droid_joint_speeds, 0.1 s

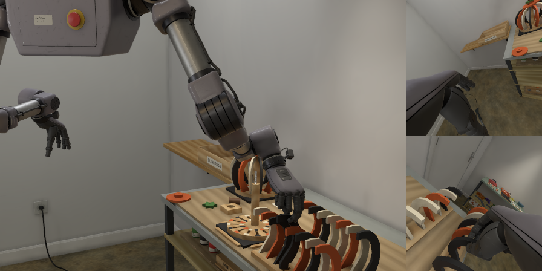R joints -28 31 96 5 -97 141, 152 -540 183, -1 -1 -100, -70 -71 2, 7, tips 15 34 125, 21 57 125, 5 55 125, -11 40 66, -27 38 59. L joints -20 14 117 9 -59 7, 372 324 259, 0 0 -100, -100 0 0, 96, tips 15 12 123, 26 -105 124, 5 -106 125, -16 -106 122, -40 -102 103. Torso joints 789. Base. Camera -1172 -693 697, 93 28 -21, 29 -96 0

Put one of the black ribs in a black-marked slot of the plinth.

[-0.74, 0.07, 0.64, -0.45, 0.32, -0.42, 1.00, 0.009, 0.110, -0.024, 0.009, 0.021, -0.013, 0.000, -0.052, -0.015, 0.000, 0.000, 0.000, 0.000, 0.000, 0.000, -0.01, 0.00, 0.00, 0.00, 0.00, 0.00, 0.00, 0.000, 0.000, 0.000, 0.000, 0.000, 0.000, 0.000, 0.000, 0.000, 0.000, 0.000, 0.000, 0.000, 0.000, 0.000, 0.000, 0.000, 0.000, 0.00]
